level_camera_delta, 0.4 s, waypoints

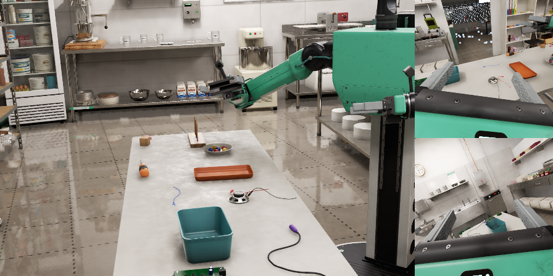R 27 283 1714, -26 -24 -94, -95 25 20, 110. L 393 316 1405, -98 7 18, 20 28 94, 110. Camera 606, -1 26 97, 100 4 0

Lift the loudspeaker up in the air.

R555502433496451516500 L500500500500500500500
